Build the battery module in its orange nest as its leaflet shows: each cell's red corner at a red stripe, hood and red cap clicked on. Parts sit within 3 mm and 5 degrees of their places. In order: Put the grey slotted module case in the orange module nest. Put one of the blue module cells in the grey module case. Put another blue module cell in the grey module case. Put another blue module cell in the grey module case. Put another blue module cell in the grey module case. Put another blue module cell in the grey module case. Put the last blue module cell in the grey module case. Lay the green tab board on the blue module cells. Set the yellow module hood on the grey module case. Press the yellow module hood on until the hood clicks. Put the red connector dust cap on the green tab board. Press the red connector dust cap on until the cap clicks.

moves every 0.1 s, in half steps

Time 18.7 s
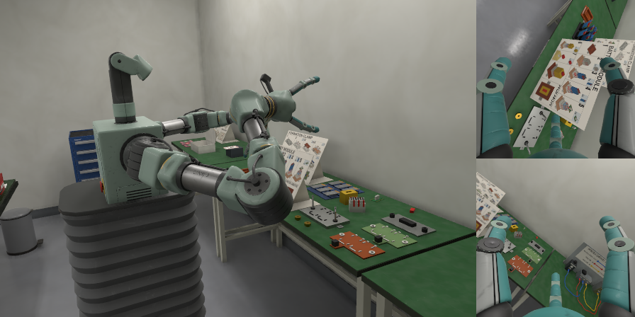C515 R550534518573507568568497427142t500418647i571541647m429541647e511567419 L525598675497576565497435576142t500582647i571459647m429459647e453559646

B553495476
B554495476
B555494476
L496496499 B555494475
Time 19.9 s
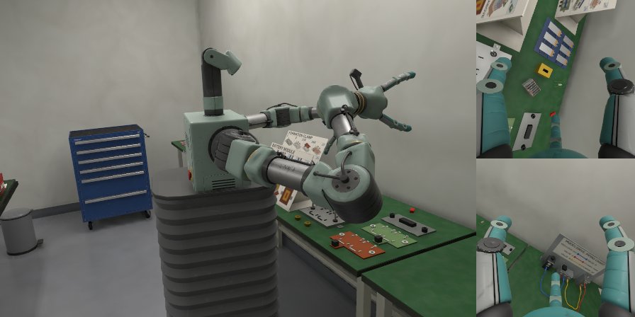C515 R609534506585507552552497415142t500418647i571541647m429541647e552566416 L616598664510576564512435575142t500582647i571459647m429459647e543559650

B540496482
B536497484
B533498486
B529498487
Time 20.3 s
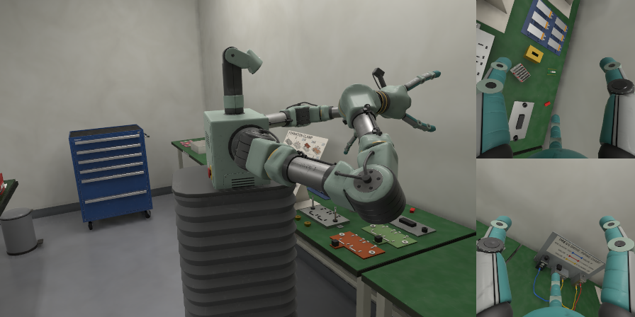C515 R625534501588507547548497412142t500418647i571541647m429541647e562566415 L640598659513576563516435575142t500582647i571459647m429459647e564559649

B525498489
B520498491
B516498493
B511499495
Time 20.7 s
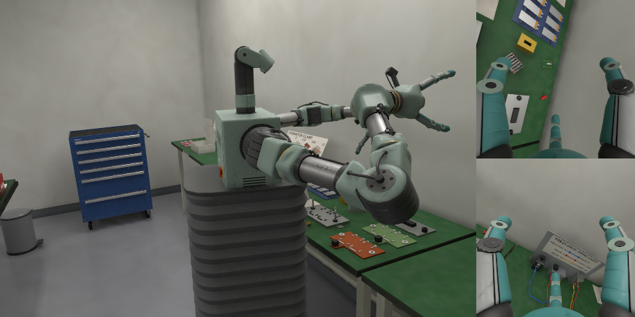C515 R632534498589507545545497411142t500418647i571541647m429541647e567566413 L651598655515576563518435574142t500582647i571459647m429459647e576559647

B507500497
hold
hold
hold
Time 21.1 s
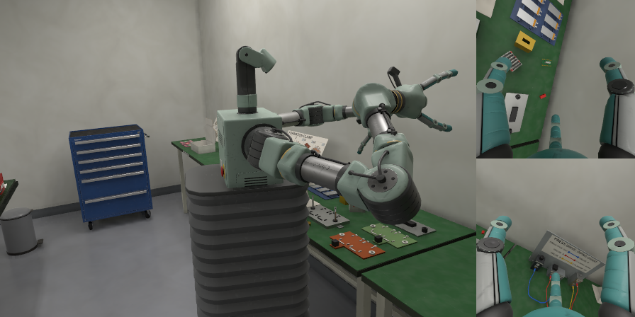C515 R633534498589507545545497411142t500418647i571541647m429541647e568566413 L652598655515576563518435574142t500582647i571459647m429459647e579559647

hold
hold
L491512505t500498500i498501500m502501500
L485528510500498500500t500490500i491505500m509505500
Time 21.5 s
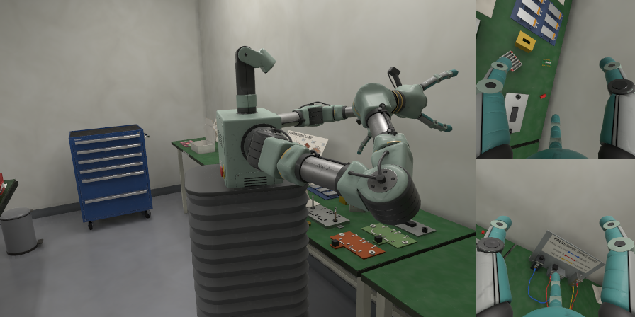C515 R633534498589507545545497411142t500418647i571541647m429541647e569567413 L652599655515576563518435574142t500581647i570460647m430460647e579560647

L472552516t500488500i490506500m510506500
L464570515500496500500t500489500i490506500m510506500
L456590508t500493500i491505500m509505500
L456602498t500494500i492505500m508505500
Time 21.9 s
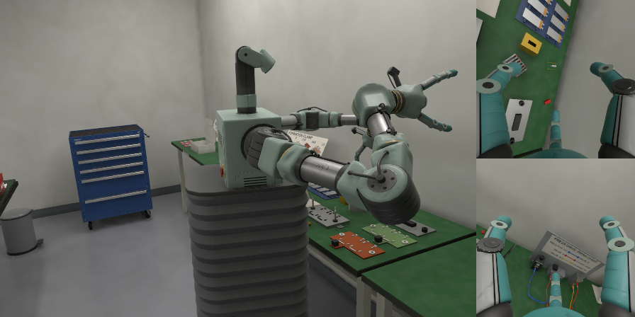C515 R633534498589507545545497411142t500418647i571541647m429541647e568567413 L647611657514576563517435574116t500567647i557467647m443467647e575565651

L453612488t500495500i496502500m504502500
L454616482t500494500i497502500m503502500
L452616479t500497501i489506500m511506500
L452614479t500502500i498501500m502501500
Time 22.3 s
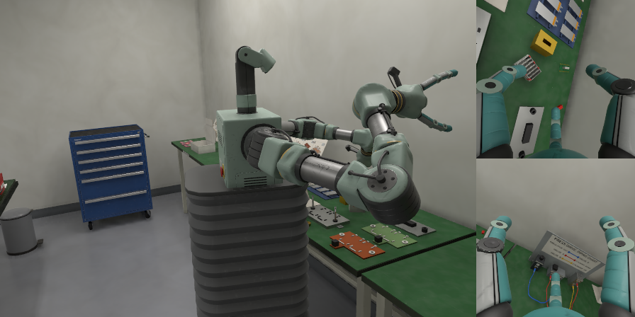C515 R633534498589507545545497411142t500418647i571541647m429541647e569567413 L640631654514576563517435574100t500561647i549472647m451472647e572575654

L456602480t500499500i496502500m504502500
L462588485i504498500m496498500
L471568488t500498499
L479550491
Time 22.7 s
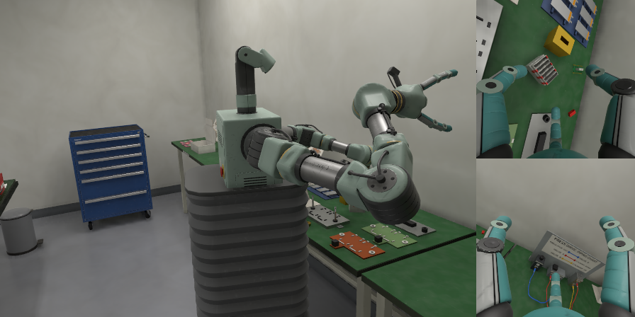C515 R633534498589507545545497411142t500418647i571541647m429541647e569567413 L634645652514576563517435574103t500560647i551471647m449471647e569584654

L487530494
hold
hold
L496498499
hold
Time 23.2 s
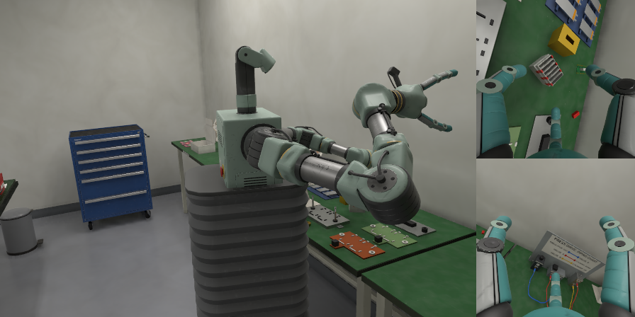C515 R633534498589507545545497411142t500418647i571541647m429541647e569567413 L633648651514576563517435574104t500561646i551470647m449470647e569586654

hold
hold
hold
L496494501
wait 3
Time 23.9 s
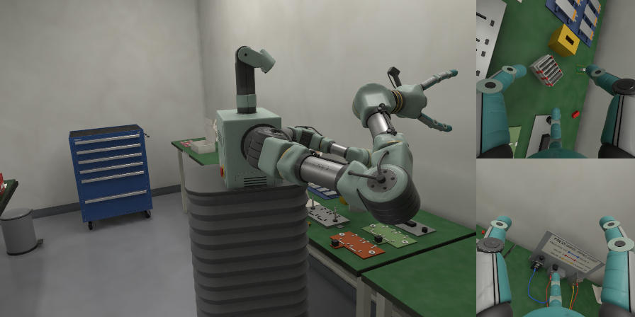C515 R633534498589507545545497411142t500418647i571541647m429541647e569567413 L633648651514576563517435574104t500561646i551470647m449470647e569586654

L498512512
L503528525500498500500
L506552543
L509564554
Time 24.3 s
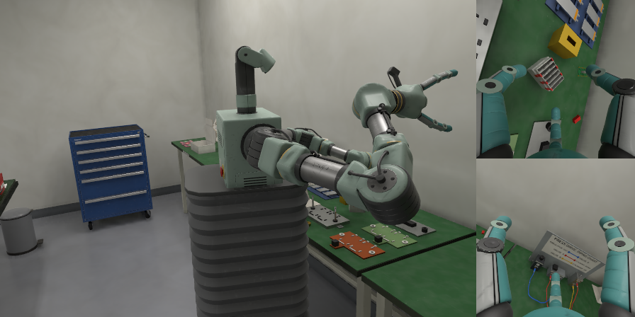C515 R633534498589507545545497411142t500418647i571541647m429541647e569567413 L634652655513576563517435575104t500561646i552470647m448470647e568588654

L508568558500498498500
L509564554
L508554545
L505542537
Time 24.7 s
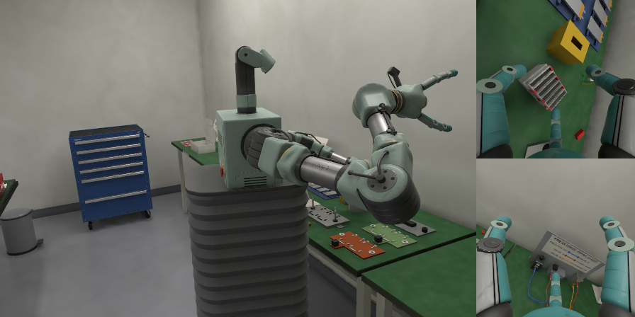C515 R633534498589507545545497411142t500418647i571541647m429541647e569567413 L636664664513576563516435575104t500561646i552470647m448470647e567593652

L501526522
L498510512
hold
hold
hold
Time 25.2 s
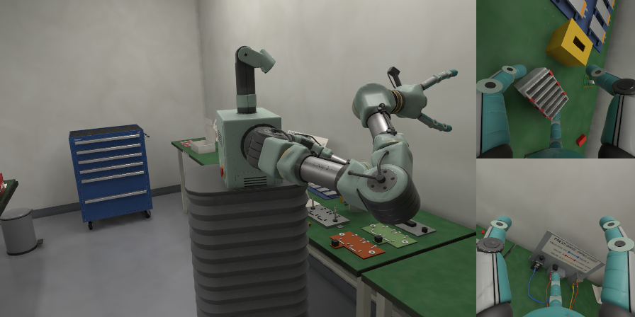C515 R633534498589507545545497411142t500418647i571541647m429541647e569567413 L636666666513576563516435575104t500561646i552470647m448470647e567594652

hold
Lt500501500i493504500m507504500
Li495503501m505503501
Li497501502m503501502
Li497501502m503501502
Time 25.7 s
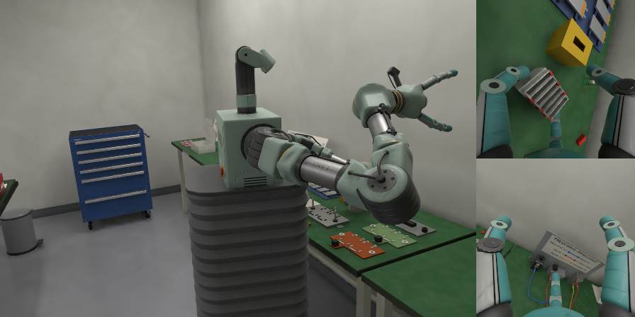C515 R633534498589507545545497411142t500418647i571541647m429541647e569567413 L636666666513576563516435575098t500561646i547473648m453473648e567594652

hold
Li497502501m503502501
Li497502501m503502501
Li497502501m503502501
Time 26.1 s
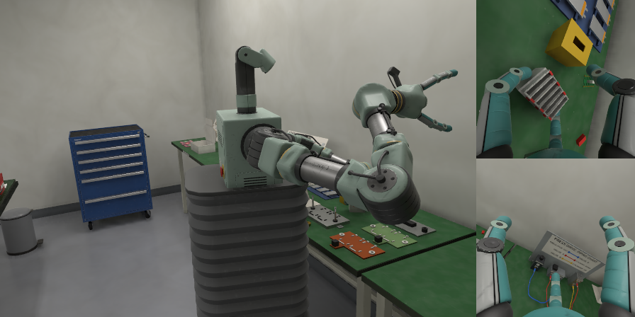C515 R633534498589507545545497411142t500418647i571541647m429541647e569567413 L636666666513576563515435575094t500562646i544474649m456474649e567594652

Li497502501m503502501
Li496502501m503502501
Lt500501500i496502501m503502501
Lm503502501
Li496502501m504502501
Li495502501
L498490502
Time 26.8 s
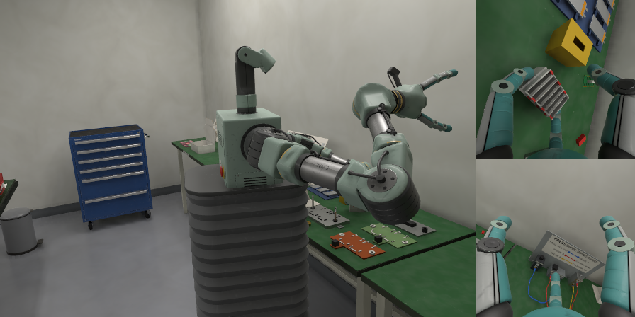C515 R633534498589507545545497411142t500418647i571541647m429541647e569567413 L636666666513576563516435575090t500562646i542476652m457476651e567594652

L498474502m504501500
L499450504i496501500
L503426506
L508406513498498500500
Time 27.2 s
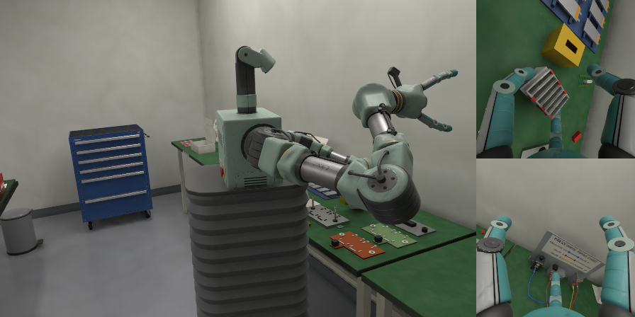C515 R633534498589507545545497411142t500418647i571541647m429541647e569567413 L636662667513576563515435575090t500562646i541477652m457476652e566591654

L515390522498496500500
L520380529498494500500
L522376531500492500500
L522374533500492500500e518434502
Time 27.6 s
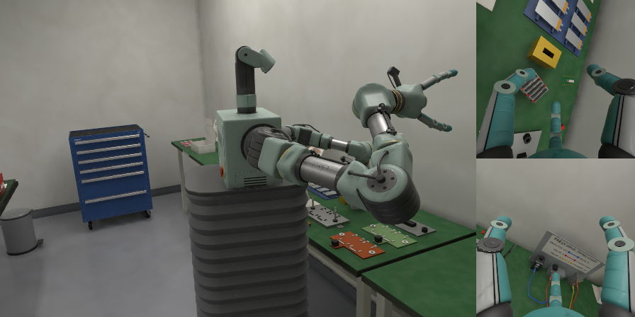C515 R633534498589507545545497411142t500418647i571541647m429541647e569567413 L640642671512577563513436576086t500562646i539477652m460477651e567583657

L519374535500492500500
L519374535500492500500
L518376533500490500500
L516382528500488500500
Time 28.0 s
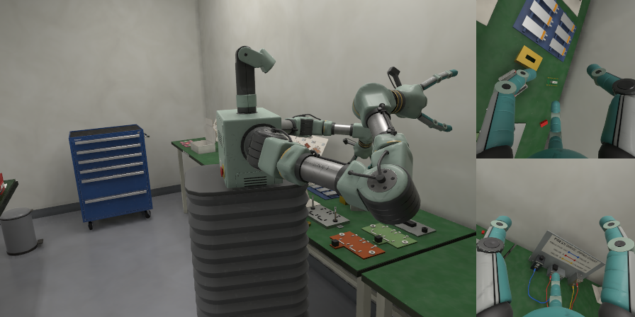C515 R633534498589507545545497411142t500418647i571541647m429541647e569567413 L643624676509577563510436576085t500562646i538478652m461477651e569572658

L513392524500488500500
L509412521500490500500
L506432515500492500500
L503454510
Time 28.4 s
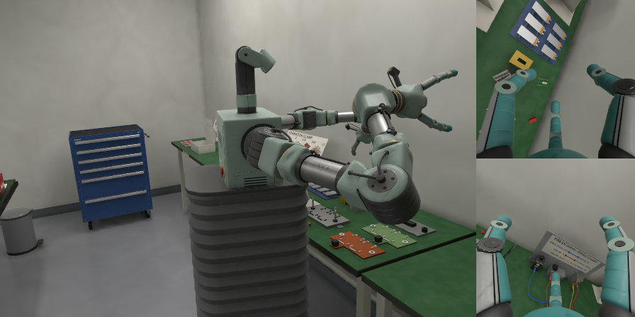C515 R633534498589507545545497411142t500418647i571541647m429541647e569567413 L646607681505577564505436577085t500562646i538478652m461477651e573564655

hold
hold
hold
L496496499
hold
